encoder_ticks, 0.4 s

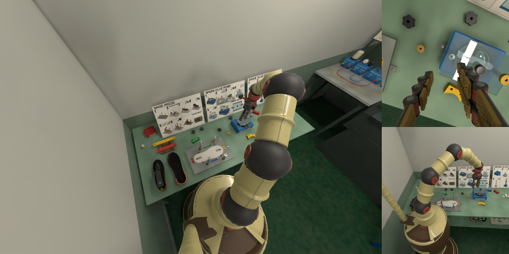R joints 32 31 28 74 0 47 111, 596 -346 205, 0 0 -100, 60 -80 0, 42. Torso joints 385. Base. Camera 48 175 1014, 54 -10 -83, -18 -98 0
2407,2396,2372,2890,2047,2578,3315,42,385,0,0,2048

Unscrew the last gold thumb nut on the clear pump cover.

2459,2528,2293,2729,2043,2683,3714,42,385,0,0,2048
